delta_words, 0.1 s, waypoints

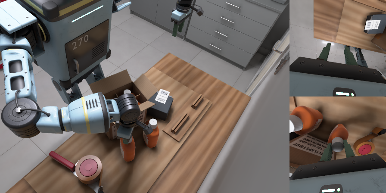R -10 766 391, 0 100 -1, -27 -1 -96, 36. L 218 608 919, 0 100 -1, -61 0 -79, 44. Base. Camera 938, 6 78 62, 100 -8 0

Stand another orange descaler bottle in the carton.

R right 14 up 60 near 12 tipaway 0 close 10 L near 1 tipaway 0 B500500500
